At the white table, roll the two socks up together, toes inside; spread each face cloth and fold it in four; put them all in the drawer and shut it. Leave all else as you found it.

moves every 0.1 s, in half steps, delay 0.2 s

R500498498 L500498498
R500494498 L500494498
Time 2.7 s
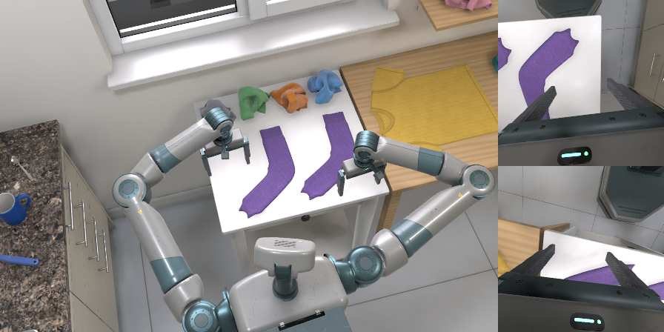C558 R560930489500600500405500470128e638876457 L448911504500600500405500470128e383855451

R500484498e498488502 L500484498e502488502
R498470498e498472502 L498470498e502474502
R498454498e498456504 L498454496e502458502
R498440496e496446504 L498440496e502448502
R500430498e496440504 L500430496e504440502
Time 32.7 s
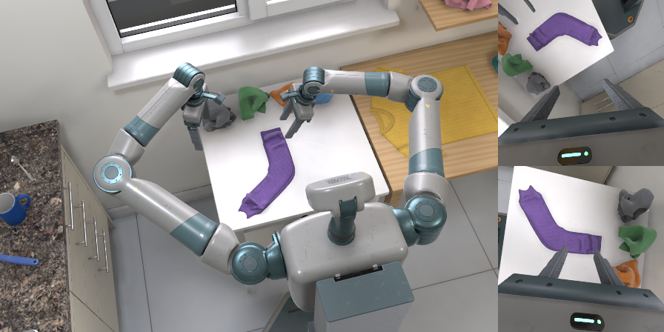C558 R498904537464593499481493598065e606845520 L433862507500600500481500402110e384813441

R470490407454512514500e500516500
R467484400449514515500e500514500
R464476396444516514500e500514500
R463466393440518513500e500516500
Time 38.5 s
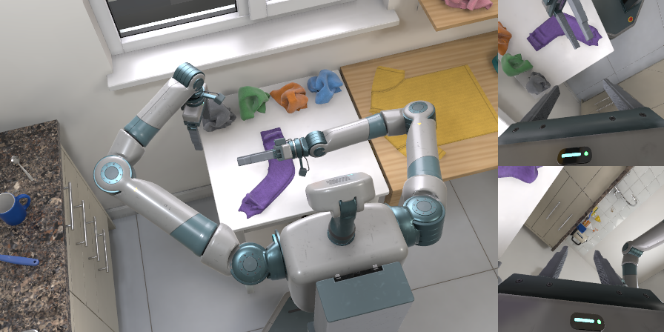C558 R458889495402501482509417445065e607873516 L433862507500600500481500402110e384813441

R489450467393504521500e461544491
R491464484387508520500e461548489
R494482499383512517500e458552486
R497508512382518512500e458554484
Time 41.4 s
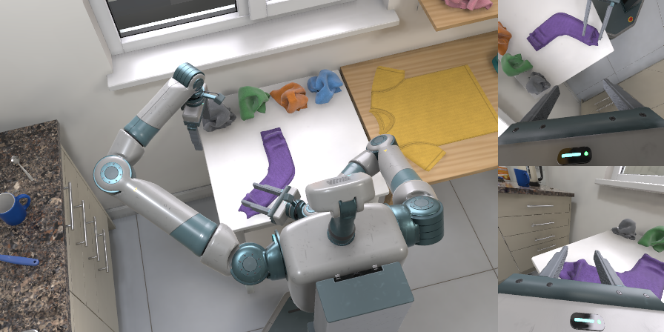C558 R464923483419531550553500585065e582901506 L433862507500600500481500402110e384813441

R502530498
R502536498
R502542498
R502540498502500498500e508516492
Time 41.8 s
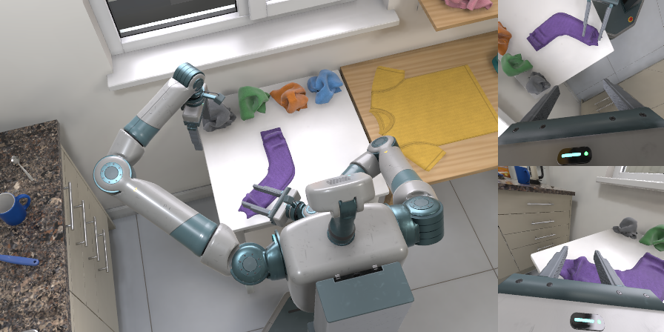C558 R464926483419531550552499585065e583903505 L433862507500600500481500402110e384813441

R502538498e506512493
R502530498e503508495
R500522498e505506497
R500514498
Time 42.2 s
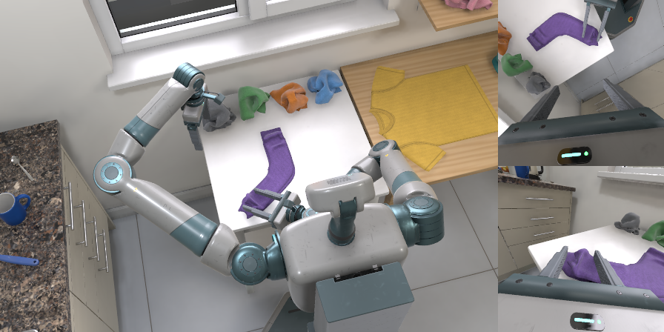C558 R464933484419531550552498585065e584906503 L433862507500600500481500402110e384813441

hold
hold
hold
hold
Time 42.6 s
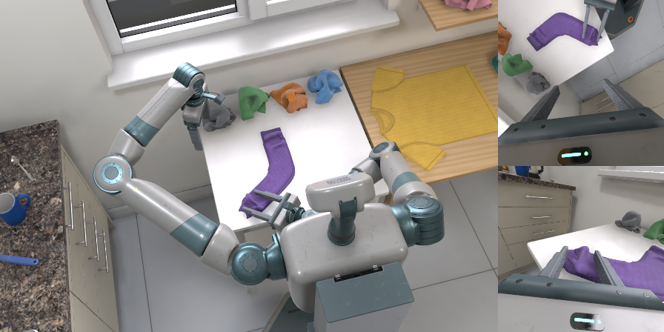C558 R464935483419531550552498585065e585907502 L433862507500600500481500402110e384813441

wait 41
R502502498500498500497
R504502501
R505504503500500500497
R508504508
R510504510498500498497
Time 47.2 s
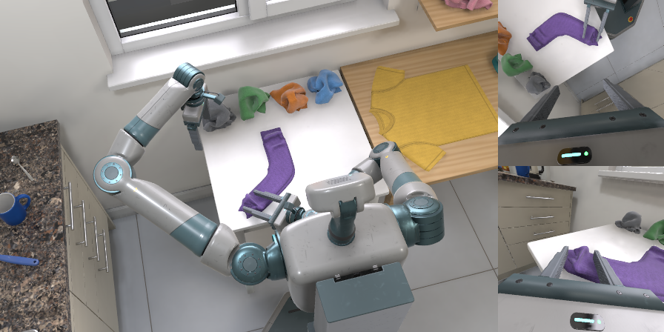C558 R464935483419530550552497586063e585907502 L433862507500600500481500402110e384813441

R513504515
R513504515498500498497
R514504518
R513502517498500500497
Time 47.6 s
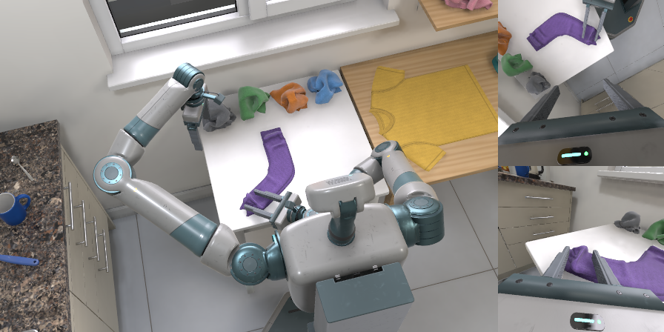C558 R465935485419530550551497586057e587906503 L433862507500600500481500402110e384813441

R511502515
R510504510498500498497
hold
R505504503500502498497
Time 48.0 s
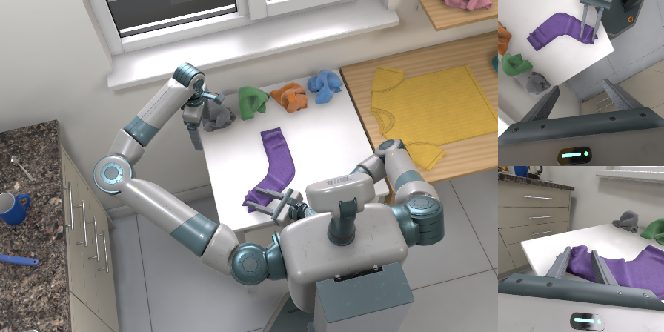C558 R467935487418530549551498586050e590905503 L433862507500600500481500402110e384813441

hold
R504504501498500500497
R504504501498500500500
R504502499498500500497
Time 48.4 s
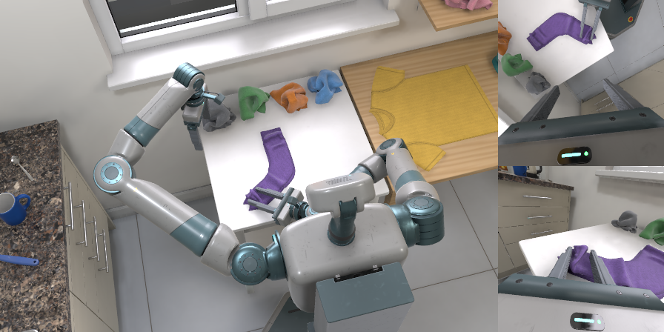C558 R467935488419530550552497586044e590905504 L433862507500600500481500402110e384813441

hold
R502504498498500498497
hold
R502504498498500498497
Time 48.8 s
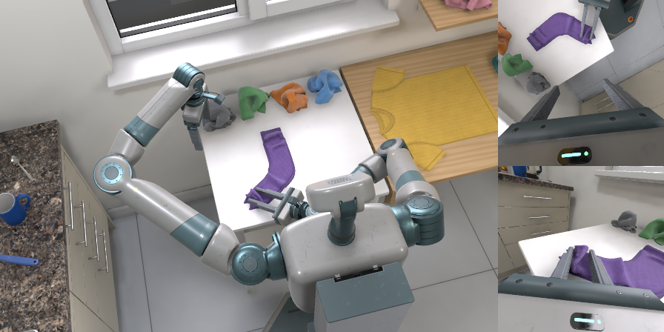C558 R467935489419530550552497586039e591905504 L433862507500600500481500402110e384813441

hold
R502504498498500500497
R502504498498500500493
hold
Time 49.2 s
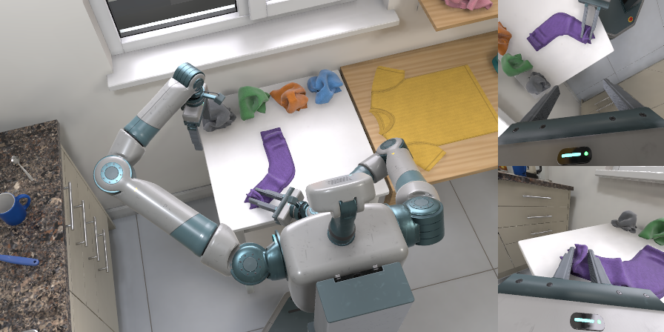C558 R467935489419530550552497586033e590905504 L433862507500600500481500402110e384813441

R501504496498500498493
hold
R501502496498500498493
R501502496
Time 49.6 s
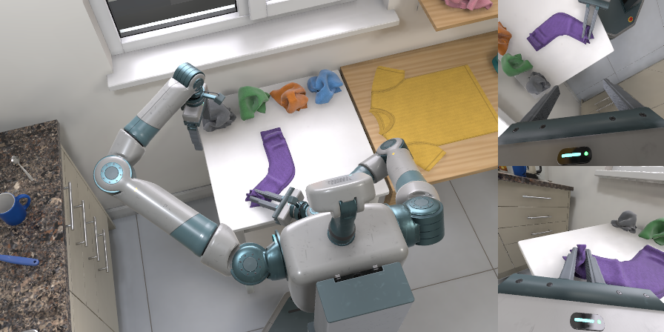C558 R467935489419530550552497586020e591905504 L433862507500600500481500402110e384813441

R501502494498500500495
Re495496503
R501504494498500500497
hold
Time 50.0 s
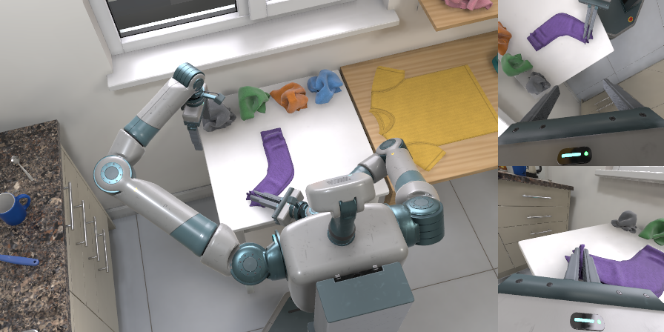C558 R467935488419530550552497586009e590905504 L433862507500600500481500402110e384813441

R501504496
hold
R501502496498500500497
hold
R501502496498500500504
hold
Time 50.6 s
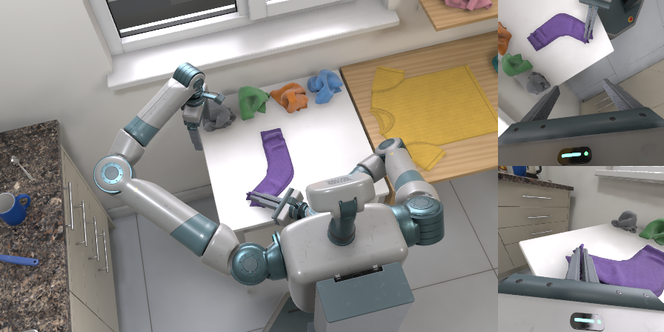C558 R467935488419530550552497585006e589905504 L433862507500600500481500402110e384813441

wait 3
R503500497
R502494498
R504484499498498500500
R505472503500498502500
R508456508499498504500
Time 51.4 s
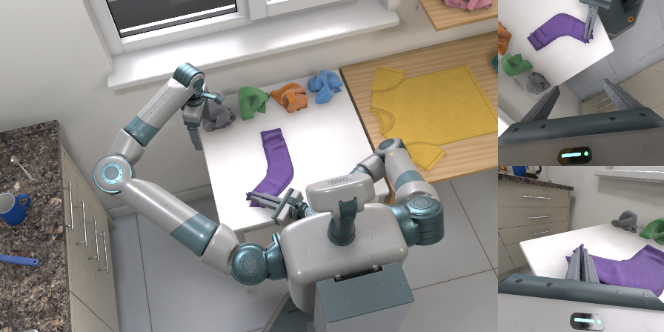C558 R467935488419531550552498585006e589905504 L433862507500600500481500402110e384813441

R512446511499498506500e518466520
R515440516500496508500e526460522
R516440518504494511500
R519442523506492512500
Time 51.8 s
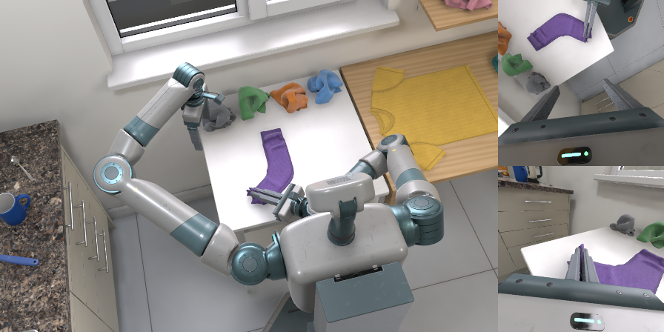C558 R468928489418530549551500586006e591902506 L433862507500600500481500402110e384813441

R521444525506492512500
R521452525506492510500
R518462520504492509500
R515474516505494507500
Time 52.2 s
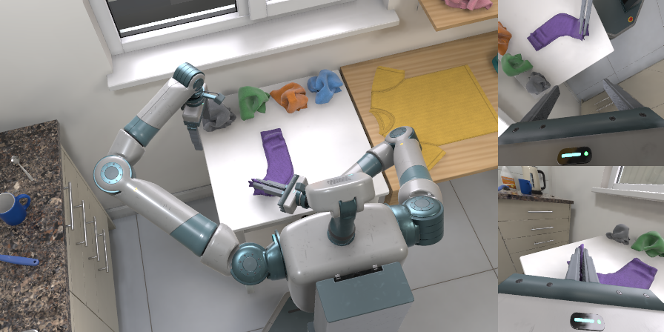C558 R471919493414523546547500588006e597896509 L433862507500600500481500402110e384813441

R510482510
hold
hold
hold
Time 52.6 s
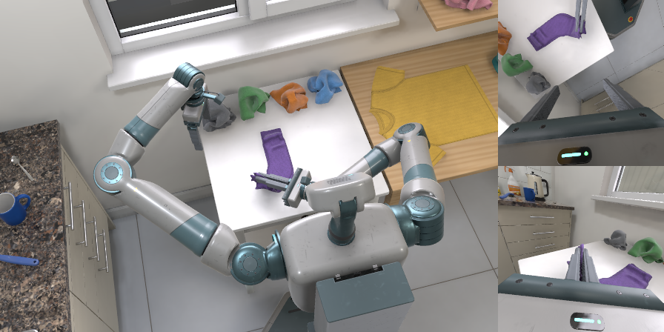C558 R473915496412519544545500589006e604892510 L433862507500600500481500402110e384813441

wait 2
R502496500500498502500
R500492500502494502500
R498486502501490504500e523494499
R497480503503486505500e534496495
R499474504503482507500e547500490
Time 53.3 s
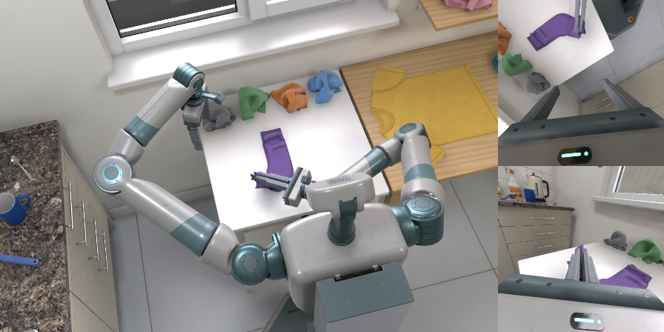C558 R473914496412519543544500590006e605892510 L433862507500600500481500402110e384813441

R503468505502478509500e558500487
R509464506504474511500e567498484
R515460505504472511500e572498481
R523460505504470511500e577496478
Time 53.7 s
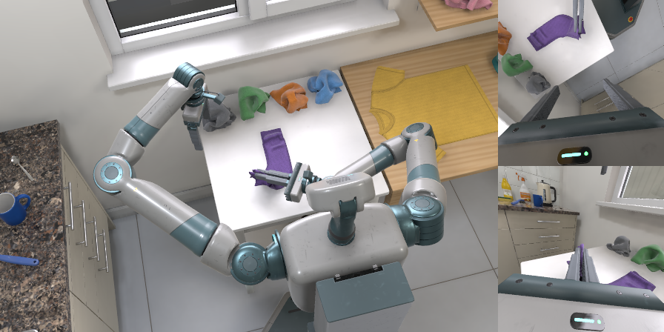C558 R472911497408516536536500593006e611891509 L433862507500600500481500402110e384813441

R532458503504470511500e578496474
R538458503501470513500e576498470
R543460501501470513500e573502467
R547466500502472511500e567506466
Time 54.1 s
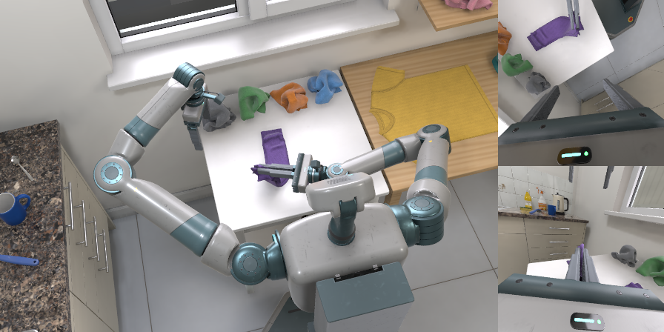C558 R475905498403510521521500598006e622890506 L433862507500600500481500402110e384813441

R548470498502476511500
R546474498500480508500
R538478496500482508500
R531482497501486506500
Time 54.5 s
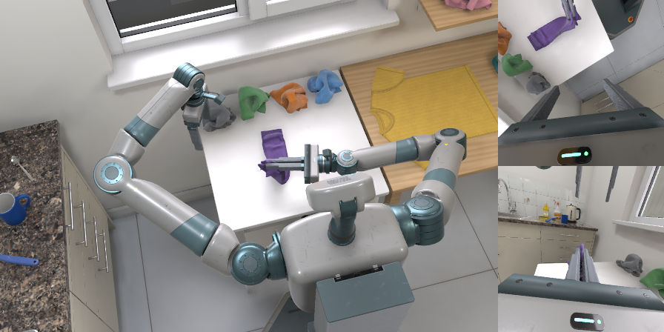C558 R482899499400504505505500600006e634890501 L433862507500600500481500402110e384813441

R521488497
hold
R505496497500498500500
hold
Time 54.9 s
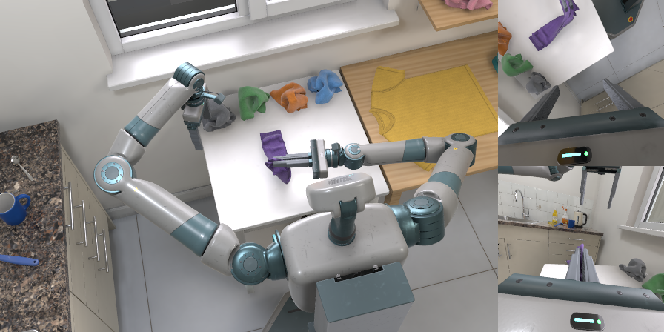C558 R488896498400500497497500600006e640892497 L433862507500600500481500402110e384813441

hold
hold
hold
R500498498506500501500
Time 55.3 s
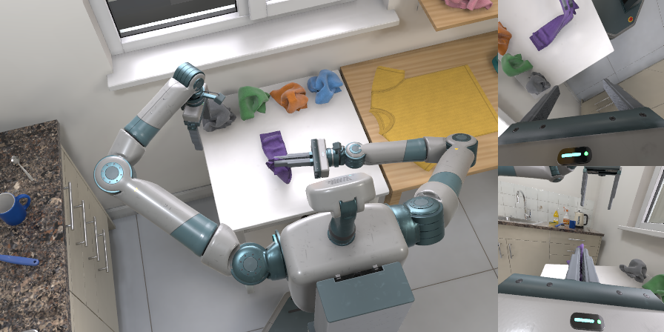C558 R488896498400500496496500600006e640891496 L433862507500600500481500402110e384813441

R500498498512500501500
R498498498524500501500
R498498498534500502500
R497498495545500502500
R497498495549500503500
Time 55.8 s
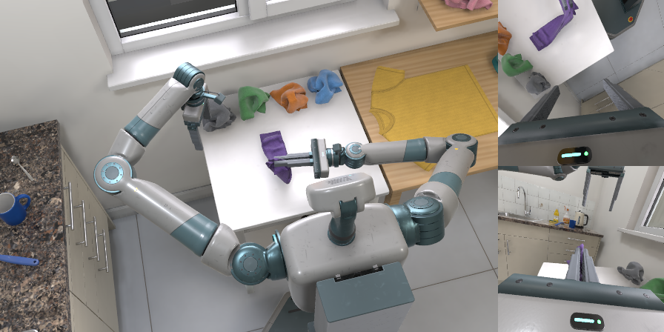C558 R488896498400500496496492600006e640891496 L433862507500600500481500402110e384813441

R497498495551500501500
R497498495551498501500
R497498495551498501500
R497498495551500503500
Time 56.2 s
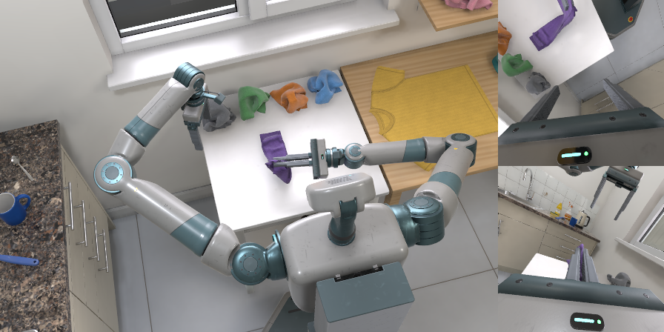C558 R487896498400500496497466594006e640891497 L433862507500600500481500402110e384813441

R497498495552500504500
R497498495552500504500
R497496495553500502500
R497498497551500501500
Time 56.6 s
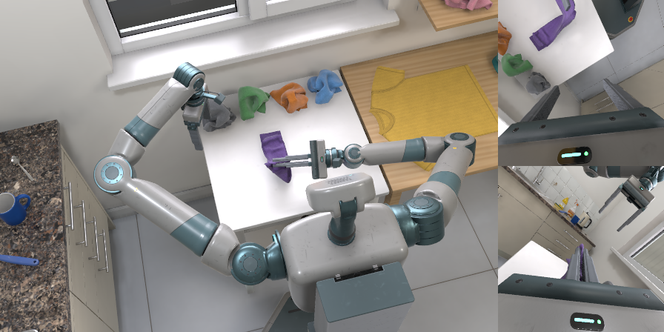C558 R487896497400500496497440580006e639891497 L433862507500600500481500402110e384813441

R497496495551500501500
R497498495551500501500
R499498496551500503500
R499498496551500503500
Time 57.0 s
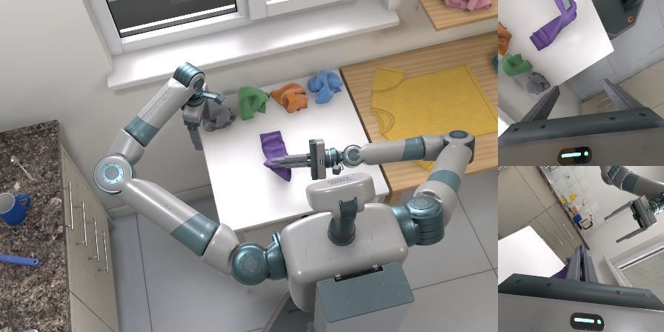C558 R486896497400500496498420560005e638890498 L433862507500600500481500402110e384813441

R497498495551500503500
R497498495551500501500
R497498495551500501500e495476515
R497498495551500501500
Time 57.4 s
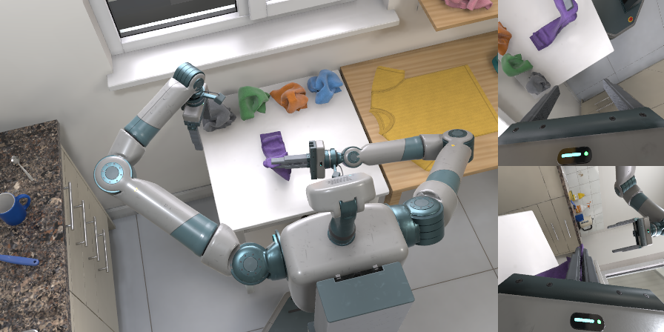C558 R486896497400500496499406535005e638889499 L433862507500600500481500402110e384813441

R497496495551500501500
R497498495551500501500
R497498495551500501500
R497498495553500502500
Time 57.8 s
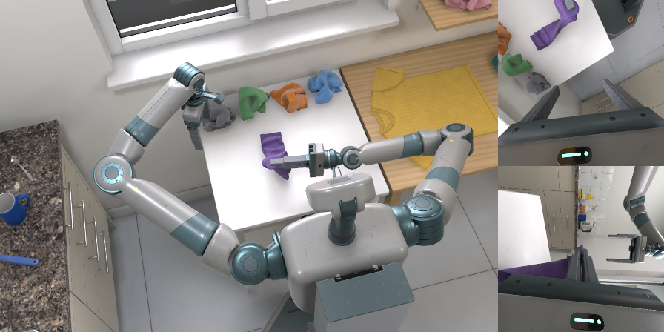C558 R485896496400500496500400507005e637884502 L433862507500600500481500402110e384813441

R497498493553500502500
R497496493553500502500
R497498493551500501500
R497498495551500503500
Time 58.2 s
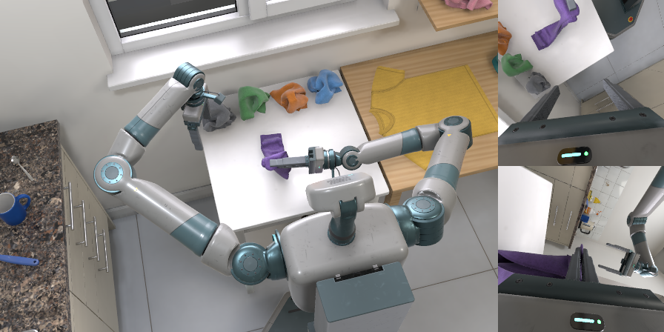C558 R484896496400500496501403477005e635879505 L433862507500600500481500402110e384813441

R497498495551500503500
R497498495551500501500
R497496495551500501504
R497498495551500501500
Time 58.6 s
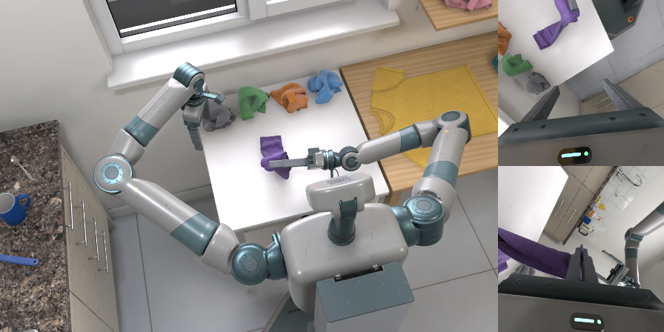C558 R484896496400500496502413451005e633875507 L433862507500600500481500402110e384813441

R497498495551500501500
R497498495551500501500
R497496495551500501500
R497498493551500503500
